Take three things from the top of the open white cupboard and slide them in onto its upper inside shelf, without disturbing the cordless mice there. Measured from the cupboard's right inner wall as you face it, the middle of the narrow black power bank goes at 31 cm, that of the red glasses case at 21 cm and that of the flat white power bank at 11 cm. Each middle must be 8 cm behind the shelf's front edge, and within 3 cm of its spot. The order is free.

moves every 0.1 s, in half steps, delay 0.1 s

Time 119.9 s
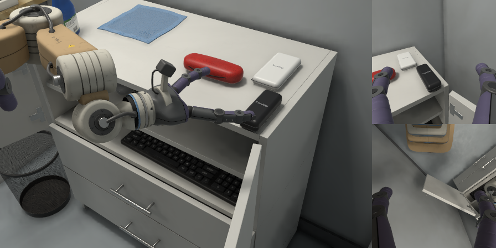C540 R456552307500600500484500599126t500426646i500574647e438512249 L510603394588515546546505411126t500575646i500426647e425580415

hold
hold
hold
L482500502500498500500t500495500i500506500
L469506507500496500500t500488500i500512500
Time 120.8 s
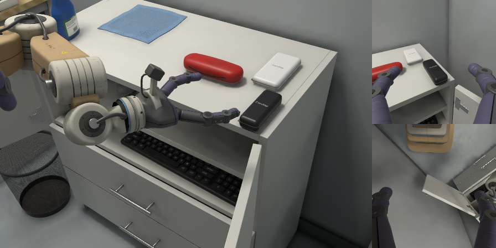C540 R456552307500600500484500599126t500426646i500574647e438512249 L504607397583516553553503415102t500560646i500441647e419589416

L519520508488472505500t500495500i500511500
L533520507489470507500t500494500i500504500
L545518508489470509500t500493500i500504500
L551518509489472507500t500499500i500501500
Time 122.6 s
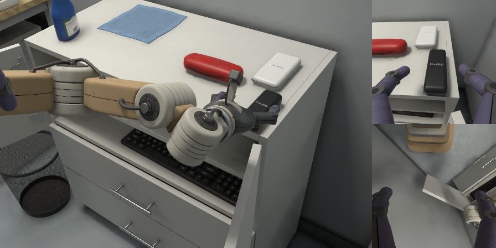C540 R456552307500600500484500599126t500426646i500574647e438512249 L525618405548537580586500448077t500547647i500454647e441598394

hold
L500510502t500497500i500504500
L503526506
L505536510i500504500
L505536510t500497500i500504500
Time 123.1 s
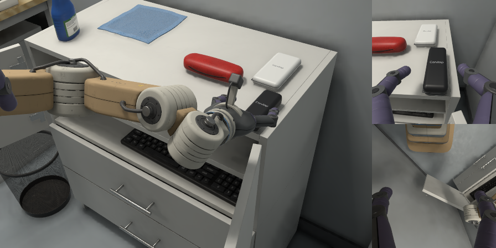C540 R456552307500600500484500599126t500426646i500574647e438512249 L525622406548537580586500448072t500545646i500457647e441597394

L503528506
L500522502t500497499i500505499
Lt500489498i500517497
L498500498t500497500i500505500
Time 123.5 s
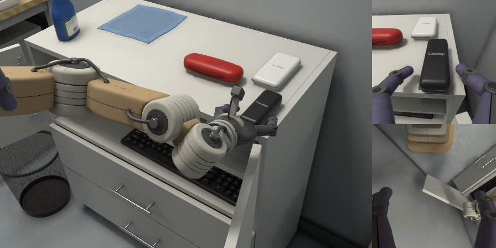C540 R456552307500600500484500599126t500426646i500574647e438512249 L526629408548536580586500449063t500541646i500461646e442597394

Lt500501501i500496501
Lt500491501i500507501
Lt500488500i500511500
Lt500487500
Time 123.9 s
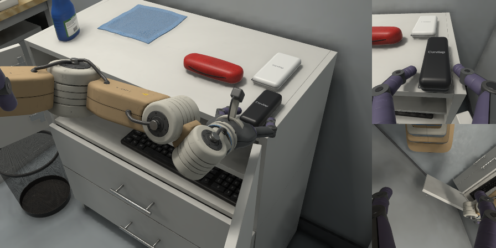C540 R456552307500600500484500599126t500426646i500574647e438512249 L526629408548537580586500448048t500533647i500468647e441597394

Lt500498499i500503499
Lt500487495i500520493
Lt500476490i500536484
Lt500471487i500542479
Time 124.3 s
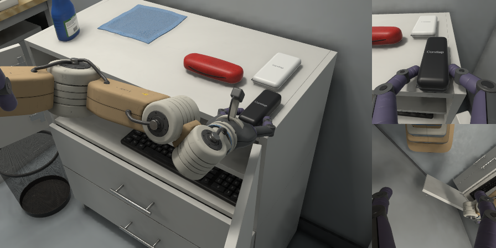C540 R456552307500600500484500599126t500426646i500574647e438512249 L526629408548537580586500448040t500529646i500473646e441597394

Lt500472488
L498488496t500469487i500544478
L497476494t500470488
L495466492
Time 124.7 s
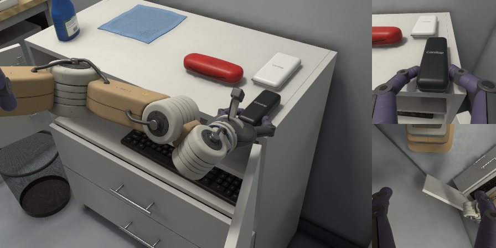C540 R456552307500600500484500599126t500426646i500574647e438512249 L526628407548537580586500448038t500527645i500473646e441597394

L493460493
L495460494
L496468496
L497478494
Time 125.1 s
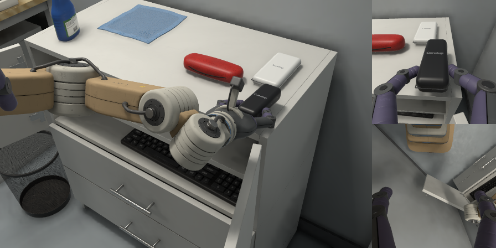C540 R456552307500600500484500599126t500426646i500574647e438512249 L525621407548537580586500448038t500528645i500473646e441597394

L498488496
hold
hold
hold
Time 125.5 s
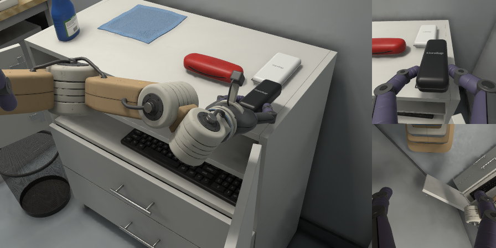C540 R456552307500600500484500599126t500426646i500574647e438512249 L525620406548537580586500448038t500527645i500473646e441597394

L486488483502502498500
L475484468504508498500
L462490458508518497500
L451496455510526495500
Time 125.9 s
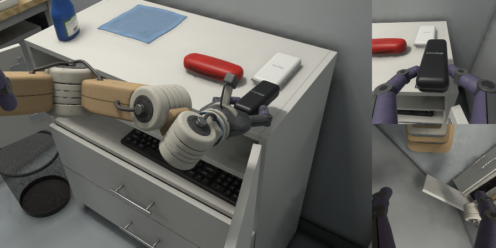C540 R456552307500600500484500599126t500426646i500574647e438512249 L521618401554534577582500443038t500528645i500473646e438600396

L443506455511530493500
L441514456511532491500
L438524460509534493500e466468548
L432532466508534495500
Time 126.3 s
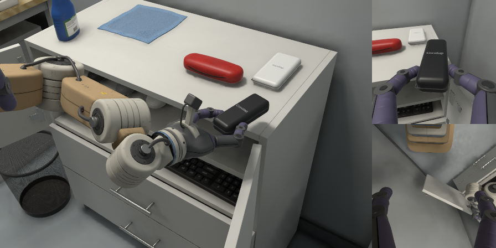C540 R456552307500600500484500599126t500426646i500574647e438512249 L510621391572525564566501425038t500527645i500473646e430598405

L430538481504528498500
L433544495500520502500
L433550513497510506500
L431558531493500511500
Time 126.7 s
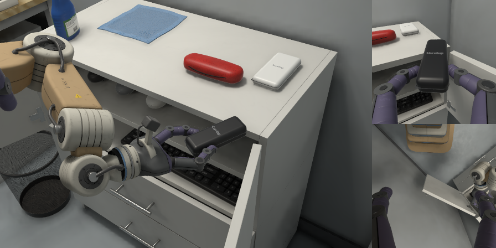C540 R456552307500600500484500599126t500426646i500574647e438512249 L496631389582525552553502415038t500527645i500473646e424593412

L432560547489490515500
L435558559488480517500
L440554566487472515500
L444550568489468511500
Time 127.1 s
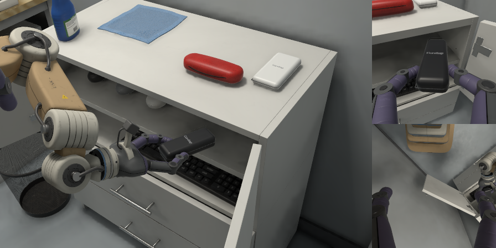C540 R456552307500600500484500599126t500426646i500574647e438512249 L482644401572538558563501422038t500527645i500473646e414593417

L445548572493466507500
L445542570496464502500
L446536568504464496500
L450530563509466491500
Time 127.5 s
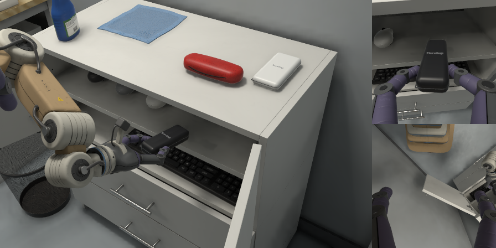C540 R456552307500600500484500599126t500426646i500574647e438512249 L470654417554541574581500441038t500527645i500473646e406596419

L463524558513472491500
L475520555515478492500
L492522561513482493500
L508526565510488495500
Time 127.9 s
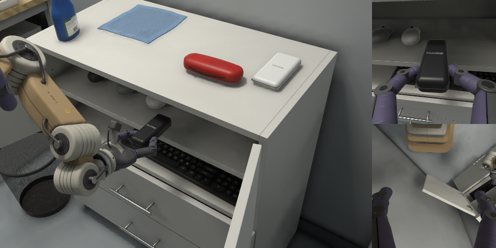C540 R456552307500600500484500599126t500426646i500574647e438512249 L464660430542531585590500456038t500527645i500473646e408598417

L523524566506494497500
L530520557
L527514548500498500500e549476487
R498498496 L524510542e541478488
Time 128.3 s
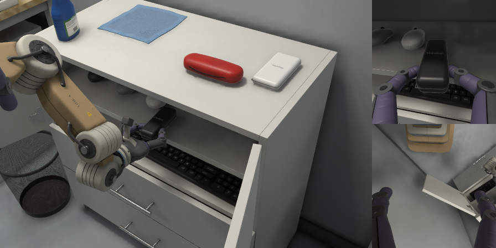C540 R456552307500600500484500599126t500426646i500574647e438512249 L469665444540528588591500459038t500527645i500473646e418595414

L522506538
L522500536
L519498532
L517496526
